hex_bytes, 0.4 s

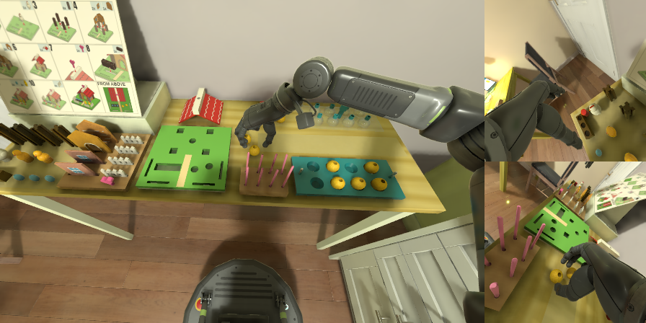R 37 385 332, 0 100 0, -99 0 10, 43, tips 15 18 124, 24 76 126, 6 76 125, -10 40 66, -21 39 60. L -712 278 268, 0 100 0, 99 0 -11, 96, tips 15 12 123, 21 -106 124, 4 -106 125, -13 -107 122, -28 -104 102. Base. Camera 1235, 0 82 57, 100 0 0

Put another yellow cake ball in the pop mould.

7FC7FF91D80080080094E7FE81D8008007D98008017DE801800800800800800800800800800800800800000800800800800800800800800800800800800800800800800800800
